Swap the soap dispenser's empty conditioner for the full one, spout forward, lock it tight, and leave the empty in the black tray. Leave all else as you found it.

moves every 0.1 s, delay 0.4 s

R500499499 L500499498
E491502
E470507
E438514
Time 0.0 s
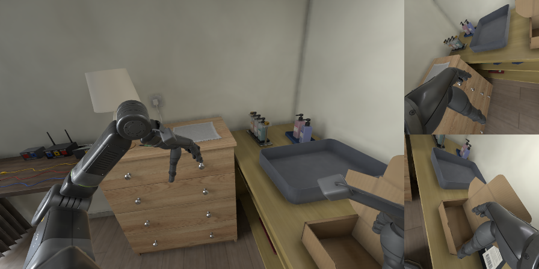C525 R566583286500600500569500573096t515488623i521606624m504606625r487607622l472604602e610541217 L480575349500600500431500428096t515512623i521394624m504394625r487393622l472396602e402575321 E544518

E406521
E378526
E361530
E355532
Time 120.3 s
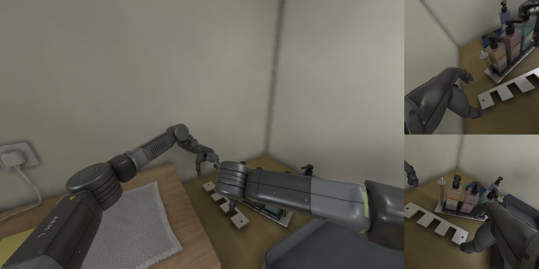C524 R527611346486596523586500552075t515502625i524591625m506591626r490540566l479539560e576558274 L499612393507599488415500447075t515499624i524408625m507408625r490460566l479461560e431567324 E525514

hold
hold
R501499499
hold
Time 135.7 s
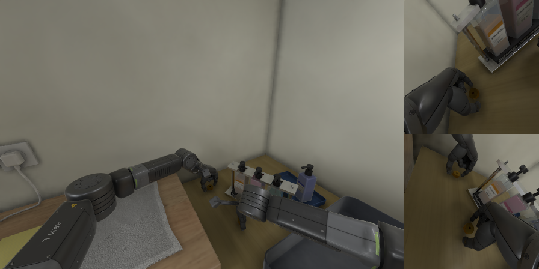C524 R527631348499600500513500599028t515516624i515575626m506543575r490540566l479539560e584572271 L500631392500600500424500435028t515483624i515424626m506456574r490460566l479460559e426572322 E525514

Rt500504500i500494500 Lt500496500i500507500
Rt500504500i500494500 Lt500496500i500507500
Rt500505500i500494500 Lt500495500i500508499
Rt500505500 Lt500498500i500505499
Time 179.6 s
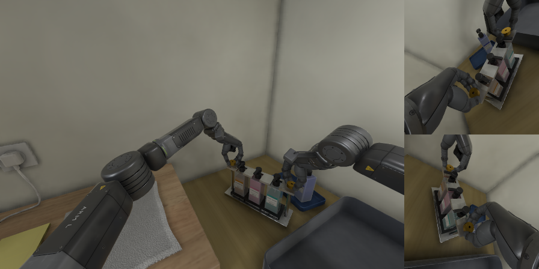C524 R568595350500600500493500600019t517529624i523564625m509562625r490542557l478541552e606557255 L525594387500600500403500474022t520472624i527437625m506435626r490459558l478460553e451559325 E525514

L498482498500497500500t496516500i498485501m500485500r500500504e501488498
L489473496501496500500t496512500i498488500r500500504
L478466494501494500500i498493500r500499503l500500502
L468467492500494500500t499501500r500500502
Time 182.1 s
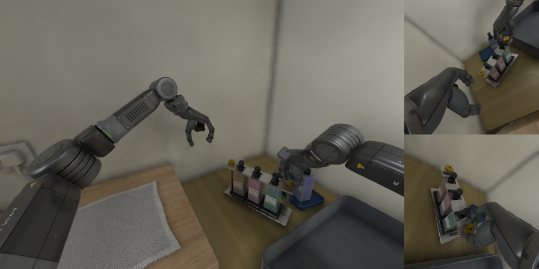C524 R565594352500600500497500600018t512526624i524557623m506560624r490543556l478541551e603557259 L494564380499600500410499457054t515488624i524419625m506419625r490459566l478461560e422546321 E525514

R482498501500503500500t510540480i500496500m497477489
Rt509528484i499495499m498484493
R491500500t509528484
Rt509529483i498493497m498481490
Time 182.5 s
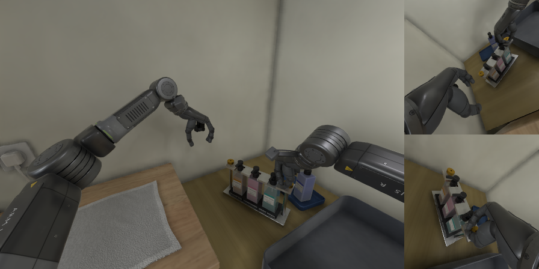C524 R559594351500600501502499600000t511544618i521544617m507553621r490543556l478541551e602556260 L494565380499600500410499457054t515488624i524419625m506419625r490459566l478461560e423546321 E525514

R494501500
Rt509529482i498492496m499480489
R499499499500500500500t509530481i498491496m498479488
hold
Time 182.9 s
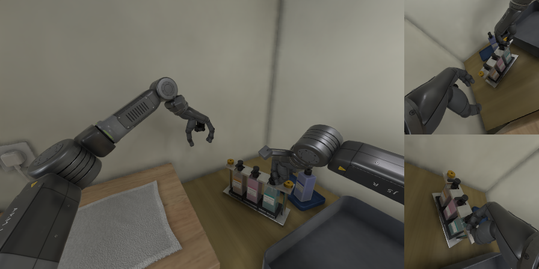C524 R557594351499600501505499600000t511547618i521543619m505553623r490543556l478541551e600555261 L494565380499600500410499457054t515488624i524419625m506419625r490459566l478461560e423546321 E525514

Rt509530480
Rt509530479i499490494
Rt510529479m497480488
Ri500490494
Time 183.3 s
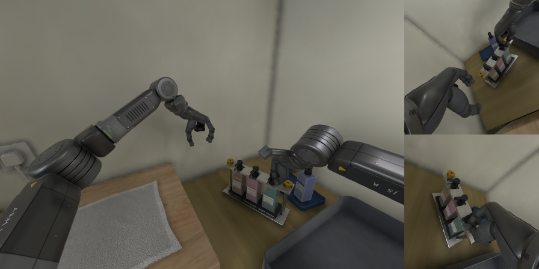C524 R557594351499600501506499600000t512548619i521543621m506552624r490543556l478541551e601555260 L494565380499600500410499457054t515488624i524419625m506419625r490459566l478461560e423546320 E525514

R500494498t509522484i502495497m497486491r500500501
R502487497t506501496i505508503m497501498r500498504l500500503
R507482494t503479502i506523506m496516502r500498508l501498506
R516484490t501472504i505526507m496520503r500499504l500498504
R523492494500502500500i504522505m499517503r500500502l500499502 L501499498
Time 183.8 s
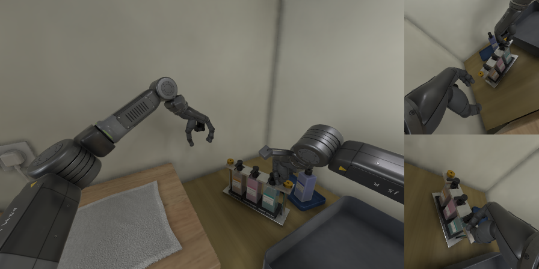C524 R557594351499600501506499600000t511548619i519543620m507553625r490543556l478541551e601555261 L494565380499600500410499457054t515488624i524419625m506419625r490459566l478461560e423546320 E525514

R526500503499504499500t500487502i501510501m500507500r500500502l500500502
R523505509499504499500t500497501i498504499r500500502
R519505509499503500500t500501501i497500499m500499499r500500502
R512503505500502500500t500502501m500499499r500500502l500500502
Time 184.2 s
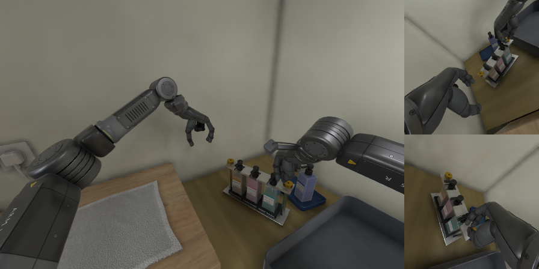C524 R562588349500600501506499600024t515528621i527565626m505569627r490541562l478540556e604553257 L494565380499600500410499457054t515488624i524419625m506419625r490459566l478461560e423546320 E525514

Ri498499500m500498500
R501499498t500501501r500499501
R501499498t500501501m501499500r500499501l501499500
hold
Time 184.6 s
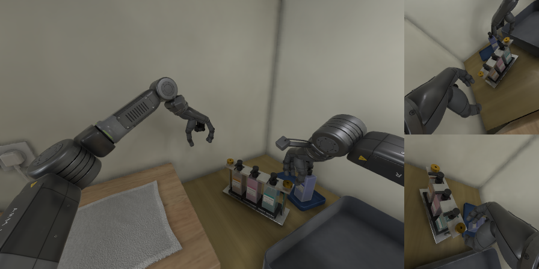C524 R570589352500600500510500599035t515521622i526571626m506572626r490541564l478540558e604553258 L494565380499600500410499457054t515488624i524419625m506419625r490459566l478461560e423546320 E525514

Ri500500499
Rt500501501i499499499m500499499
R500505499
R499513498500501500500
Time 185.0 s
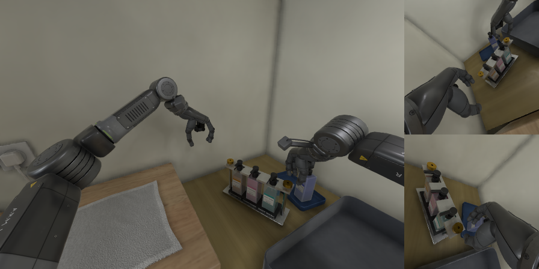C524 R571590352500600500511500599032t515523624i524570626m506570626r490540566l478539559e604554258 L494565380499600500410499457054t515488624i524419625m506419625r490459566l478461560e423546320 E525514

R499517499
R498516500
R496511502
R493504504
R491499505
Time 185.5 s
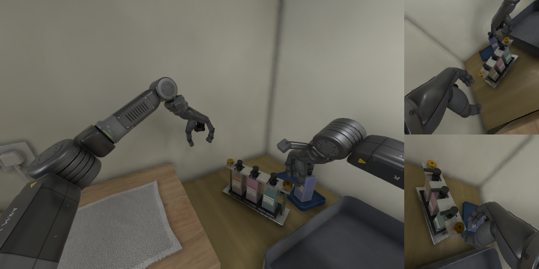C524 R571593352500600500512500599030t515524625i524569625m506569625r490540566l479539559e604555258 L494565380499600500410499457054t515488624i524419625m506419625r490459566l478461560e423546320 E525514

R490499505501500501500
R488499504501501501500t505504499
R485499502501503500500t508506499
R482498501501504500500t511508499
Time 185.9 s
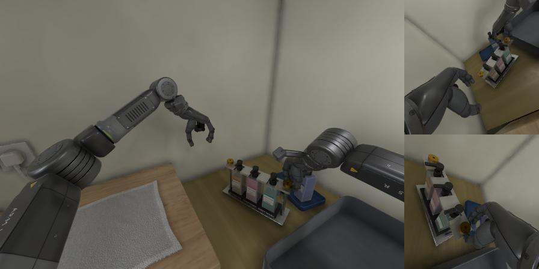C524 R569598354500600500512500599032t514523625i524569625m506569625r490540566l479539559e603557259 L494565380499600500410499457054t515488624i524419625m506419625r490459566l478461560e423546320 E525514

R480498500500504501500t515507500
R478498499500505501500t515514499i500496499m500497499r500500499
R475498499501505501500t515525496i499489497m500491497r500500497l500501498
R478497500t516539491i499483496m499486495l501500497
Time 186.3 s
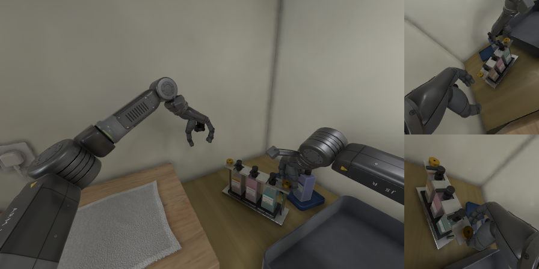C524 R566598355501600500514500599036t504518624i524569625m506569625r490540566l479539559e600557261 L494565380499600500410499457054t515488624i524419625m506419625r490459566l478461560e422546320 E525514

R483497502501501501500t518547485i498479493m499485493r500500497
Rt518543487i498480494m499491496r500500497l501500497
Rt519533491i498484495m500496498r500500497
R487497502500499501500t519519497i500492498m501503502r500500497l500500498
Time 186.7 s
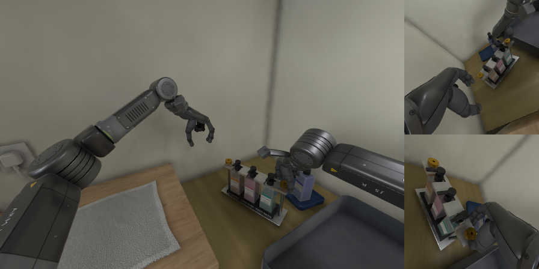C524 R562598355501600500521500598037t499516623i523570625m506566624r490540565l479539559e597556263 L494565380499600500410499457054t515488624i524419625m506419625r490459566l478461560e422546321 E525514

Rt517509500i501497499m501508503r500500497l500500498
Rt517504501i501499500m501509504l500500498
R483497502501500501500t517502502i501500500m500507503r500501497l500501498
R478497503501502501500t517501502i500501500m500505502
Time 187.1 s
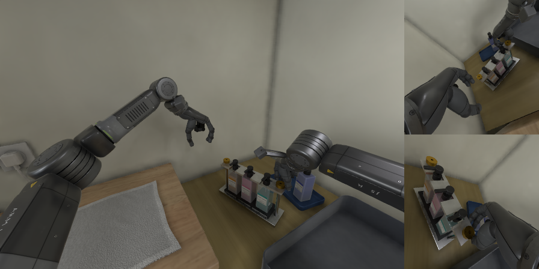C524 R561598355501600500523500597015t498530621i522564624m505555620r490540561l479539555e597556264 L494565380499600500410499457054t515488624i524419625m506419625r490459566l478461560e422546321 E525514

R474497502500503501500t518502502i500501500r499502499l500501500
R473498502500504501500t519504502i500501500m500502500r499502501l500501501
R474498502501505500500m500502500r499501502l500500502
R475498502501506500500t519509503i500503501m500503501r500499505l500499504
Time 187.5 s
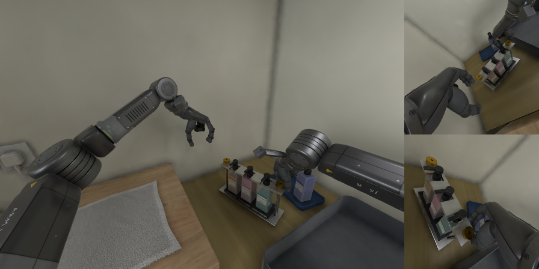C524 R560598355501600500524500597025t497525621i523566625m506564624r491540558l479539553e596556264 L494565380499600500410499457054t515488624i524419625m506419625r490459566l478461560e422546321 E525514

R475498503500506501500t523512503
R479498503500505501500t527515503
Rt531519502r500500502l500500502
Rt534521500r500500502
